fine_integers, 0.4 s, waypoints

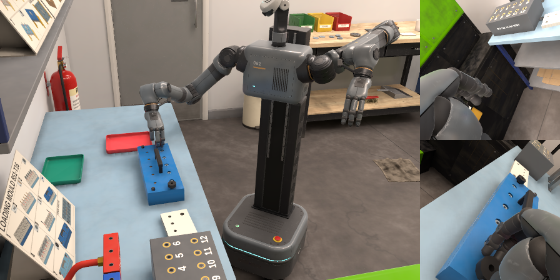R 520 -357 77, 0 -1 -100, 72 69 -1, 32, tips 17 22 124, 26 71 125, 6 71 125, -13 41 65. L 424 404 331, -1 0 -100, -100 -7 1, 96, tips 17 13 122, 29 -106 123, 6 -107 125, -18 -107 121. Base. Camera 1854 581 928, -79 -41 -46, -46 89 1
52021,-35739,7747,12391,28865,-147,3174,1696,2248,12364,2567,7063,12483,560,7079,12478,-1318,4070,6534,42372,40414,33066,22979,-21361,-57,9600,1693,1267,12195,2906,-10599,12348,560,-10691,12459,-1799,-10701,12100,0,0,0

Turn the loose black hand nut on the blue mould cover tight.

52211,-35671,7863,-137,31409,-6,3157,1714,2269,12362,2549,7072,12480,560,6975,12472,-1336,4075,6567,42409,40444,33034,22977,-21357,-68,9600,1693,1267,12195,2906,-10599,12349,560,-10690,12459,-1799,-10701,12099,28,0,2
